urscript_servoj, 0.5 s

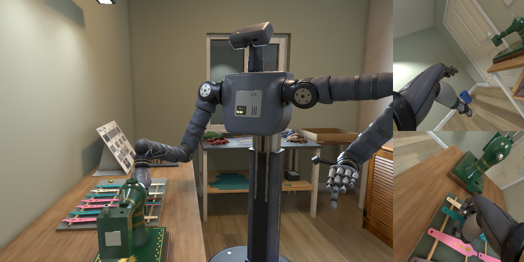R joints 15 16 -5 97 37 -79 -31, 537 -208 43, -1 -1 -100, 77 64 -1, 6, tips 17 31 106, 18 61 108, 7 44 71, -9 41 63, -21 39 57. L joints -13 98 -66 132 -77 -77 145, 337 379 152, 72 0 -70, -70 0 -72, 96, tips 15 12 123, 21 -106 124, 4 -106 125, -13 -107 122, -28 -104 102. Torso joints 710. Base. Camera 1126 480 459, -79 -60 -16, -60 80 -1
servoj([0.2663, 0.2850, -0.0895, 1.6906, 0.6474, -1.3823, -0.5373]) # right
rq_move(239) # right
set_thumb([0.017, 0.031, 0.106]) # right
set_index([0.018, 0.061, 0.108]) # right
set_middle([0.007, 0.044, 0.071]) # right
set_ring([-0.009, 0.041, 0.063]) # right
set_little([-0.021, 0.039, 0.057]) # right
servoj([-0.2345, 1.7134, -1.1462, 2.3089, -1.3427, -1.3508, 2.5225]) # left
rq_move(0) # left
set_thumb([0.015, 0.012, 0.123]) # left
set_index([0.021, -0.106, 0.124]) # left
set_middle([0.004, -0.106, 0.125]) # left
set_ring([-0.013, -0.107, 0.122]) # left
set_little([-0.028, -0.104, 0.102]) # left
set_torso([0.710])
set_base([0.000, 0.000, 0.0000])

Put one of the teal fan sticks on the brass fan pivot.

servoj([0.0203, 0.3773, 0.1125, 2.0177, 0.7051, -1.4768, -0.4370]) # right
rq_move(242) # right
set_index([0.018, 0.059, 0.107]) # right
set_middle([0.007, 0.044, 0.070]) # right
set_ring([-0.010, 0.041, 0.063]) # right
servoj([-0.2341, 1.7127, -1.1457, 2.3069, -1.3425, -1.3492, 2.5240]) # left
